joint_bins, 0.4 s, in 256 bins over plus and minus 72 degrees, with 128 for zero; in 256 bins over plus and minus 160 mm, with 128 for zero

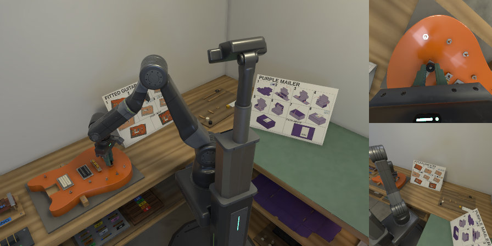R joints -70 34 92 0 54 -163, 279 410 942, 0 0 -100, -80 60 0, 20. Torso joints 453. Base. Camera -783 451 1869, 75 -31 -59, -40 -91 -4

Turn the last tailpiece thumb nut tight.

128 128 128 128 128 201 1 128 128 128 128
